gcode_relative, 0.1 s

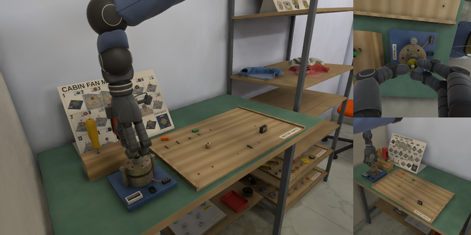R 717 89 119, -1 -1 -100, -100 -3 1, 8, tips 0 -18 158, 15 19 159, -15 6 159. Base. Camera 193 267 445, 78 -50 -39, -56 -82 -7

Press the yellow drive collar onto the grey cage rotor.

G91 G1 X0.0 Y-0.2 Z-1.4 A0.0 B0.0 C0.0 S0.0
